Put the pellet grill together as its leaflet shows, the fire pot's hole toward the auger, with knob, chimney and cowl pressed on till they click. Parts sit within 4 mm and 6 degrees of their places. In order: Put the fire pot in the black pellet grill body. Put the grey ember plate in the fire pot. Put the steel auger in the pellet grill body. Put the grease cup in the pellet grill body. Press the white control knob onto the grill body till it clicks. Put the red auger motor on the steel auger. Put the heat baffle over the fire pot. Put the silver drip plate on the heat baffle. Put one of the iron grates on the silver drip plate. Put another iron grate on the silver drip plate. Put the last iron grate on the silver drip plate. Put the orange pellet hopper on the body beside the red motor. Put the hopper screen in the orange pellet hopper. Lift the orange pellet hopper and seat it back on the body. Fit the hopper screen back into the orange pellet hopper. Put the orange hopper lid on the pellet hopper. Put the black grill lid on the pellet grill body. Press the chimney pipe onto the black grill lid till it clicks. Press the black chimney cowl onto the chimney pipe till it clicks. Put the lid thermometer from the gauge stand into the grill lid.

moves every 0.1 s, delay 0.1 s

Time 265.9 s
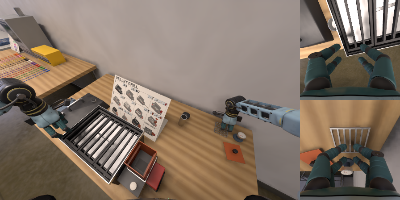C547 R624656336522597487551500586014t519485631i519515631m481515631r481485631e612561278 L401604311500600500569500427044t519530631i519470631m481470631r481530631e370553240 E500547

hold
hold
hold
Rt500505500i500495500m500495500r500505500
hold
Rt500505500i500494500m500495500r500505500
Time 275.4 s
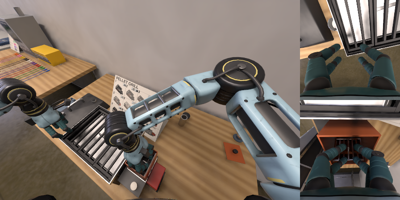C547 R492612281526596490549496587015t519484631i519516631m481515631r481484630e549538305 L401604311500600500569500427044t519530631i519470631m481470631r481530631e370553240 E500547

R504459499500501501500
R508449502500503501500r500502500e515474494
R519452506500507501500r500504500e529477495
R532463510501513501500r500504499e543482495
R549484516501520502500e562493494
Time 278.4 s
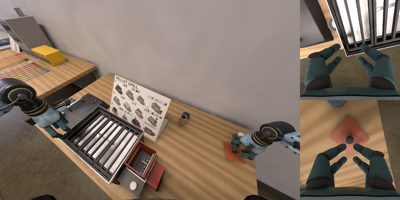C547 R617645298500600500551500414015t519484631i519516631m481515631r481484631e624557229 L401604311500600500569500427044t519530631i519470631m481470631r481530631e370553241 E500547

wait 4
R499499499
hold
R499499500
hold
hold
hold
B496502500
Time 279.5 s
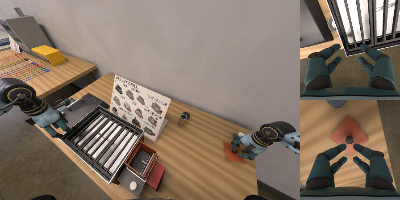C547 R617645298500600500550500414015t519484631i519516631m481515631r481484631e624556229 L401604311500600500569500427044t519530631i519470631m481470631r481530631e370553241 E500547

B486509500
R499499498 B473518499
B462525499
B457528499
B460526499
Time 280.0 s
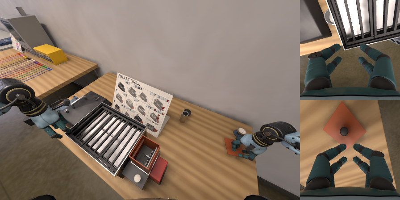C547 R617645297500600500551500414015t519484631i519516631m481515631r481484631e622556225 L401604310500600500569500427044t519530631i519470631m481470631r481530631e367553237 E500547

B470520499
B484510499
hold
hold
hold
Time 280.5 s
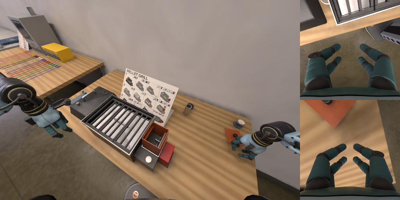C547 R618645298500600500550500414015t519484631i519516631m481515631r481484631e625557230 L401604311500600500569500427044t519530631i519470631m481470631r481530631e370553242 E500547

R499499498
hold
hold
hold
hold
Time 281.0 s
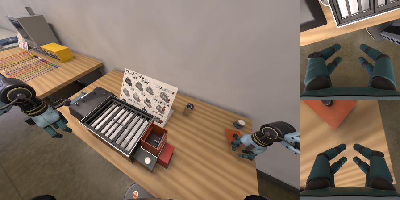C547 R617645298500600500550500414015t519484631i519516631m481515631r481484631e625556230 L401604311500600500569500427044t519530631i519470631m481470631r481530631e370553241 E500547

hold
hold
hold
R497498499500501500500t500501500i500497499m500497499r500501500
R493496500500502500500t500505499i500491497m500491497r500508498
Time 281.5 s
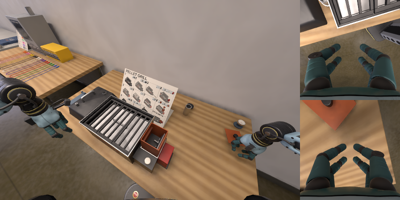C547 R617645298500600500550500414015t519484631i519515631m481515631r481484631e624556229 L401604311500600500569500427044t519530631i519470631m481470631r481530631e370553241 E500547

R481491500500505501500t500502500i500496499m500496499r500503500
R467485501499509501500t500506498i500490497m500490497r500509497
R448476501499514502500t500501500i500499500m500499500r500501500
R433469501499518503500t500499501i500504502m500504502r500498501
R423464502499521504500i500506502
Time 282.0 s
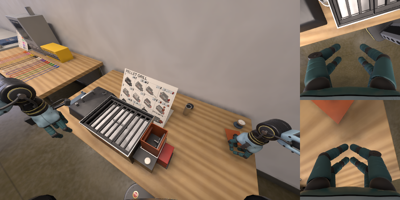C547 R607640298499600500541500409002t519489630i519507629m481507629r481491629e624556230 L401604311500600500569500427044t519530631i519470631m481470631r481530631e369553241 E500547

R418462502498523505500
R415461502498523505500
R414461501499524505500m500501500
R413460501499524505500
R413460501499524505500e491485562 Le500501500
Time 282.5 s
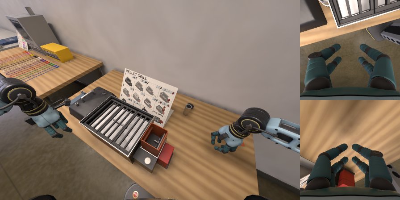C547 R576626300494600500513501401010t519487631i519513631m481513631r481488631e625554243 L401604311500600500569500427044t519530631i519470631m481470631r481530631e370553241 E500547

R413460501499524505500e486480570
R414460501500524505500e476474575
R414461501500524505500e468471576
R413461500501523506500e457468575
R413461500501523506500e448465571
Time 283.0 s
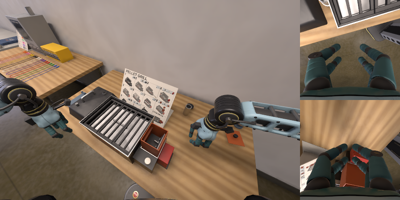C547 R543611302489599503482501402010t519487631i519513631m481513631r481488631e616545271 L401604311500600500569500427044t519530631i519470631m481470631r481530631e370554241 E500547

R414462500501523506500
R420471500501522505500
R429482500501520505500
R445497499501515504500
R462508499501510504500
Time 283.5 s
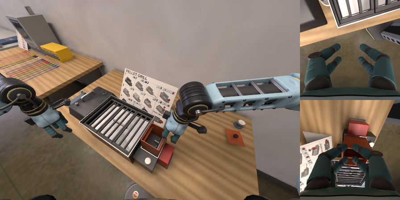C547 R513600303486599508455501411010t519487631i519513631m481513631r481488631e595534293 L401604311500600500569500427044t519530631i519470631m481470631r481530631e370553241 E500547

R478513499501506503500
R489512499
R496508500
hold
hold
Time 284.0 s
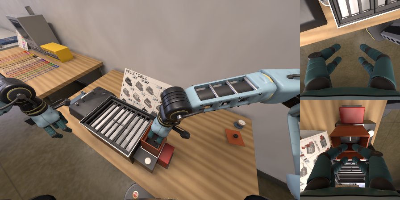C547 R505603303484598510449500414010t519487631i519513631m481513631r481488631e589535297 L401604311500600500569500427044t519530631i519470631m481470631r481530631e370553241 E500547

hold
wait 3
R502500499
hold
hold
R502500499
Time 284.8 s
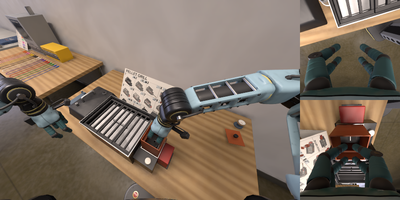C547 R505604303484598510449500414010t519487631i519513631m481513631r481488631e590536297 L401604311500600500569500427044t519530631i519470631m481470631r481530631e370553241 E500547

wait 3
R501502498
R501504498
R501506498
R500507499
R500508500
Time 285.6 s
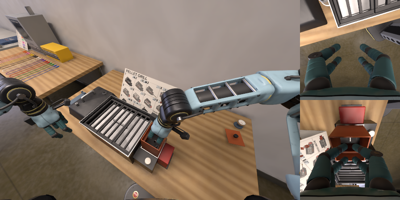C547 R506605303484598510449500414010t519487631i519513631m481513631r481488631e590536297 L401604311500600500569500427044t519530631i519470631m481470631r481530631e370553241 E500547

R500508500
R500508500
R500508500
R499508500
R499508499
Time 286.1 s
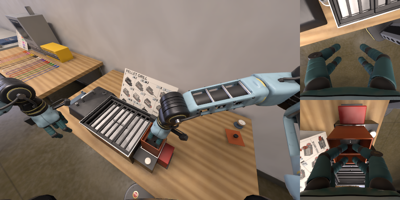C547 R505608303484598510449500414010t519487631i519513631m481513631r481488631e589538298 L401604311500600500569500427044t519530631i519470631m481470631r481530631e370553241 E500547

R499508499
R500508500
R500507500
R500507500
R500507500
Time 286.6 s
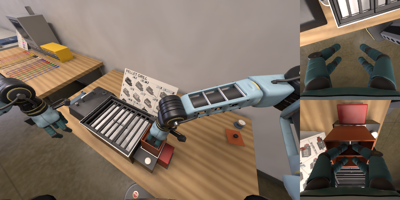C547 R505611303484598510449500414010t519487631i519513631m481513631r481488631e588540298 L401604311500600500569500427044t519530631i519470631m481470631r481530631e370553241 E500547

R500508500
R500508500
R499508499
R499508500
R499508500
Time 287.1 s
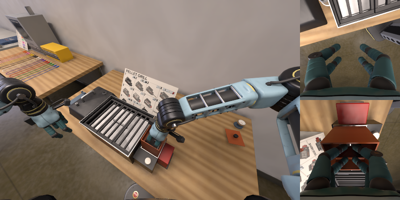C547 R504614304484598510449500414010t519487631i519513631m481513631r481488631e587541299 L401604311500600500569500427044t519530631i519470631m481470631r481530631e370553241 E500547

R500507500
R500507499e499500501
R500507499
R500508500
R501499499
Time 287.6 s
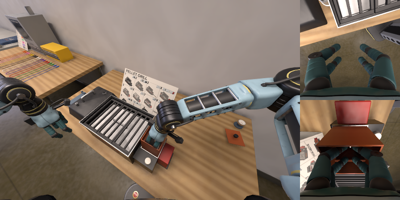C547 R504616304484598510449500414010t519487631i519513631m481513631r481488631e586541299 L401604311500600500569500427044t519530631i519470631m481470631r481530631e370553240 E500547

Rt499500500
R501499499
hold
Ri500502501
hold
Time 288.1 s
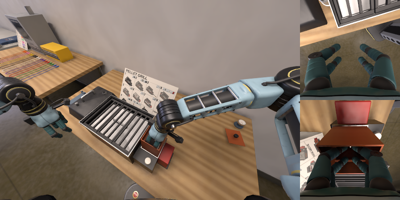C547 R504616304484598510449500414009t518487631i519512631m481513631r481488631e586541299 L401604311500600500569500427044t519530631i519470631m481470631r481530631e370553241 E500547

R501499498
R502495498
R503488497i500501500
R505478496
R506470496i500499499
R506470496
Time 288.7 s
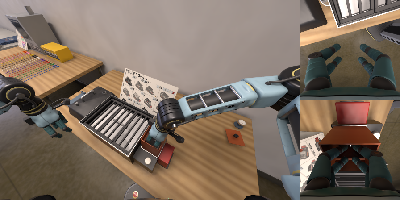C547 R504613303484598510449500414011t518487631i519514632m481513631r481488631e587540299 L401604311500600500569500427044t519530631i519470631m481470631r481530631e370553240 E500547

R505476497i500499500
R503485497
hold
hold
hold
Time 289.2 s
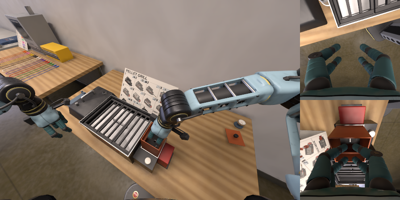C547 R505605303484598510449500414010t518487631i519513631m481513631r481488631e589536297 L401604311500600500569500427044t519530631i519470631m481470631r481530631e370553241 E500547

hold
R501498500499500499500t500493500i500507500m500507500r500492500
R500496500498500498500t500481500i500519500m500519500r500480500
R499493501497500496500t500471500i500530500m500530500r500470500
R498492501496500494500t500465500i500536500m500536500r500464500
R497492502496500493500t500467500i500536500m500536500r500465501
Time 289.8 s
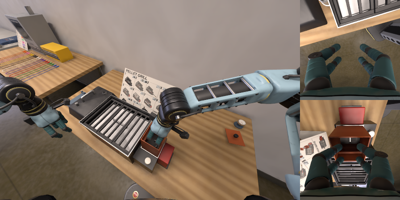C547 R505604303486599508449500414054t518464632i519534632m481534632r481466632e587535297 L401604311500600500569500427044t519530631i519470631m481470631r481530631e370553241 E500547

R497493501496500492500i500527499m500527499r500473499
R497494501496499493500t501487499
R498495501496500493500
R498496500496500494500
R499498500497500495500r500499500
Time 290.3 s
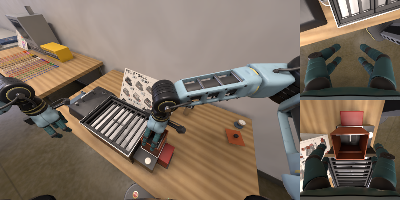C547 R504601304496600502449500414112t519434631i519566631m481566631r481434631e582534300 L401604311500600500569500427044t519530631i519470631m481470631r481530631e370553241 E500547

hold
R500499500
hold
hold
hold
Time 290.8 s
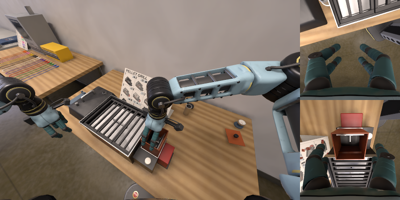C547 R504601304499600500449500414112t519434631i519567631m481566631r481434631e580533300 L401604311500600500569500427044t519530631i519470631m481470631r481530631e370553241 E500547

R501502499
R501506499
R501514499500500499500
R501522499
R501526499
R501526499
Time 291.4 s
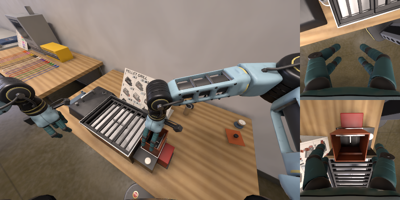C547 R504605304500600500449500414112t519434631i519567631m481566631r481434631e578536302 L401604311500600500569500427044t519530631i519470631m481470631r481530631e370553241 E500547

R501520499500500500500
R501513499
hold
hold
hold
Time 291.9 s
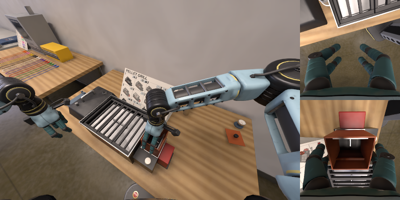C547 R504612304501600499449500414112t519434631i519567631m481566631r481434631e578538302 L401604311500600500569500427044t519530631i519470631m481470631r481530631e370553240 E500547

hold
Rt500505500i500494500m500495500r500505500
hold
Rt500504500m500495500
Rt500504500i500496500m500496500r500504500
Rt500504500i500496500m500496500r500504500
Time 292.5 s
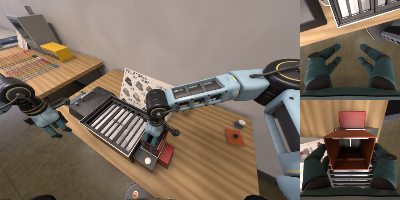C547 R504612304500600500449500414106t519439631i519561631m481561631r481439631e578538302 L401604311500600500569500427044t519530631i519470631m481470631r481530631e370553241 E500547

Rt500504500i500496500m500496500r500504500
Rt500504500i500496500m500496500r500504500
Rt500499500i500502500m500501500r500504500
Rt500503500i500494501m500494501r500506501
Rt500511502i500483503m500483503r500516503
Rt500518502i500472502m500472502r500526502
Rt500518502i500471502m500471502r500528502
hold
R501498499
R501495499i500473501
R501492499
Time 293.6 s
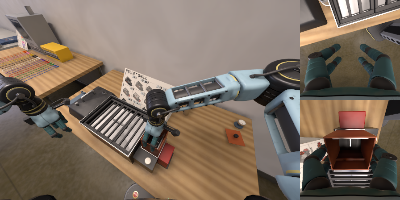C547 R504612304500600500449500414095t519445631i519556632m481556632r481444632e578538302 L401604311500600500569500427044t519530631i519470631m481470631r481530631e370553240 E500547

R501489499
R502488499
R502489498
R504490497
R506492496
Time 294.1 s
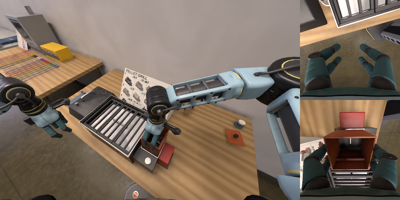C547 R504608304500600500449500414095t519444631i519556632m481556632r481444632e579536302 L401604311500600500569500427044t519530631i519470631m481470631r481530631e370553240 E500547

R508494495
R509496494
R510498494
R511498493
R511498493
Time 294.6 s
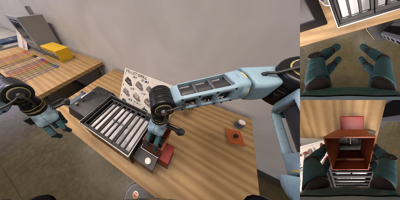C547 R507607302500600500449500414095t519444631i519556632m481556632r481444632e582536300 L401604311500600500569500427044t519530631i519470631m481470631r481530631e370553240 E500547

R511498493
R510498493
R510497494
R508497495
R507498496
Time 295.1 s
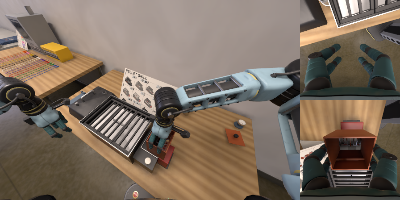C547 R510607300500600500449500414095t519444631i519556632m481556632r481444632e585536299 L401604311500600500569500427044t519530631i519470631m481470631r481530631e370553240 E500547

hold
R503499497
hold
hold
hold
R501498499
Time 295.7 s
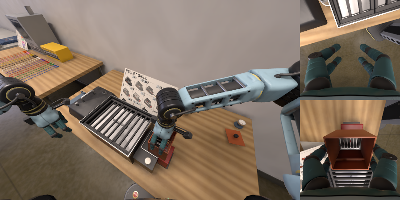C547 R511607299500600500449500414095t519444631i519556632m481556632r481444632e586536298 L401604311500600500569500427044t519530631i519470631m481470631r481530631e370553240 E500547

R501496499
R501491499
R502485499
R504477499
R508471500e508487492
R518471502e517489487
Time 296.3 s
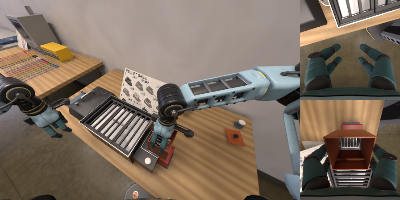C547 R512601299500600500449500414095t519445631i519556632m481556632r481444632e587533297 L401604311500600500569500427044t519530631i519470631m481470631r481530631e370553240 E500547

R530475505e529494481
R546484507e543501472
R559492510e552508463
R569498511e556514455
R574502512e556519448
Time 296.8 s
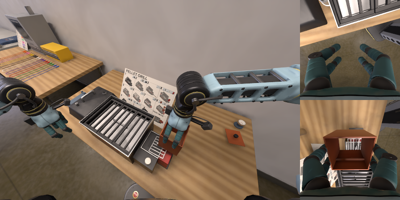C547 R528596303500600500449500414095t519445631i519556632m481556632r481444632e603534286 L401604311501600500569500427044t519530631i519470631m481470631r481530631e370553240 E500547

R575503512e551523445
R576504512e542522444
R575504512
R573505512
R565504510
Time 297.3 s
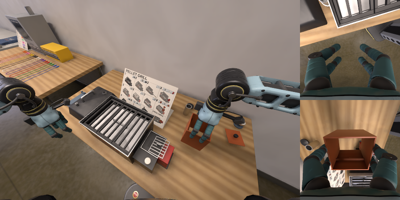C547 R556597308499600500449499414095t519444631i519556632m481556632r481444632e619543265 L401604311501600500569500427044t519530631i519470631m481470631r481530631e370553240 E500547

R555503508
R539502505
R525501503
hold
hold
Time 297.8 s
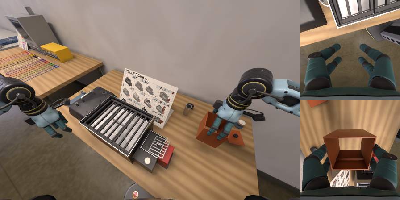C547 R571598310500600500449500414095t519444631i519556632m481556632r481444632e623547255 L401604311500600500569500427044t519530631i519470631m481470631r481530631e369553241 E500547

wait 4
R500498499
R499498499
hold
hold
hold
L503500499500501500500t500495500i500505500m500506500r500495500
L508500498500503500500t500490500i500510500m500510500
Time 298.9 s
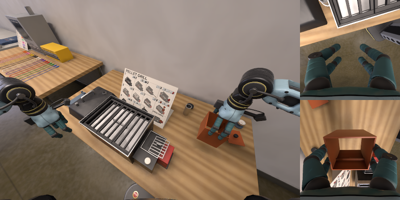C547 R571598310501600500449500414095t519444631i519556632m481556632r481444632e623547255 L401604311500600500569500427044t519530631i519470631m481470631r481530631e370553241 E500547

L520500497500507500500t500493500i500504500m500505500r500495500
L535500496500512500500t500496500i500504500m500505500r500495500
L555500496500519501500t500497500i500503500m500503500r500495500
L571501495500525501500t500499500r500497500
L583502494499529501500t500492497i500512496m500512496r500488496
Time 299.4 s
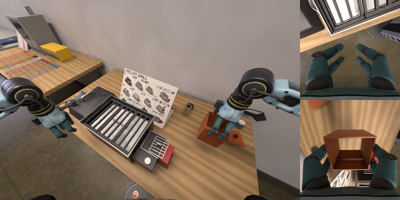C547 R571598310501600500449500414095t519444631i519556632m481556632r481444632e623547255 L412604310499600500558500419027t519521631i519478631m481479631r481522631e370551248 E500547

L589502493499531500500t500498500i500504499m500505499r500495499e517482568
L591502492499532500500t500493498i500511496m500512496r500488496
L592502491499533500500t500503502i500496502m500495502r500504502
L592502491499533500500
L593502491500533500500e559483579
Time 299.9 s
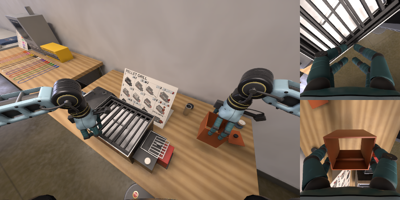C547 R571599310501600500449500414095t519444631i519556632m481556632r481444632e623547255 L445605308497600500521500402015t519517630i519485629m481486629r481515629e381545276 E500547

L593502491500533499500
L593502491500533499500t500501500
L593502491500533499500
L592503491500533500500
L585508491500530499500
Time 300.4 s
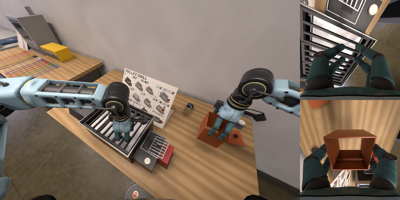C547 R571599310501600500449500414095t519444631i519556632m481556632r481444632e623547254 L479606305495600500479499402023t519520631i519481631m481480631r481520631e410541301 E500547

L575515492500527499500e576507524
L557522493500520499500
L539527495501514499500
L522524497
L510518498501504498500
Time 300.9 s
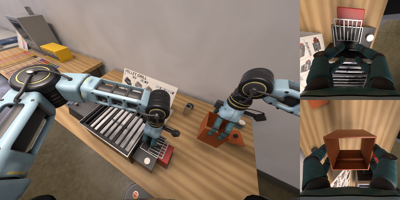C547 R571598310500600500449500414095t519444631i519556632m481556632r481444632e622547254 L503613302495600501451498413023t519520631i519481631m481480631r481520631e432544308 E500547

L504510499
L501505499
hold
hold
hold
